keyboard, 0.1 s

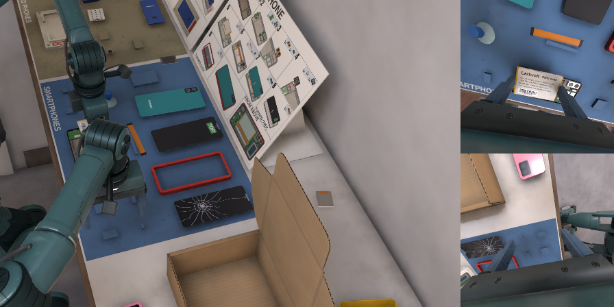R -144 1018 735, 0 100 -1, -94 0 -34, 92. L -228 1099 1035, -1 100 0, 40 1 -92, 86. Base. Camera 1151, 6 75 66, 100 -8 0

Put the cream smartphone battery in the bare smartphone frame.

L> f1 x4
